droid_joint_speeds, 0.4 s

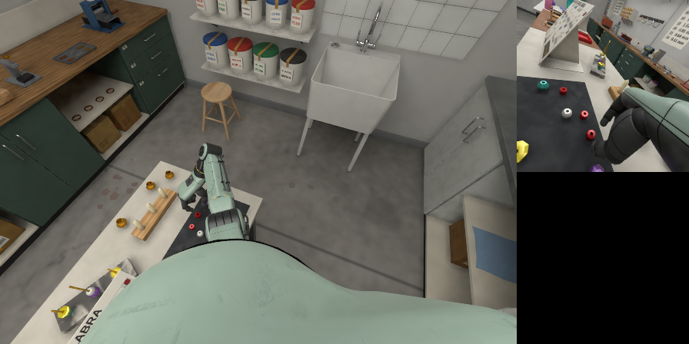R joints 3 31 52 35 -98 -98, 586 85 70, -15 -2 -99, -14 99 0, 19, tips 19 30 149, 20 83 150, 8 52 89, -13 49 80. Torso joints 841. Base. Camera 97 -23 953, 53 -18 -83, -32 -95 0

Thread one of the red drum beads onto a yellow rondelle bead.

[-0.03, -0.05, -0.05, 0.00, 0.10, -0.03, 0.84, 0.000, 0.000, 0.000, 0.000, 0.000, 0.000, 0.000, 0.000, 0.000, 0.000, 0.000, 0.000, 0.000, 0.000, 0.000, 0.000]
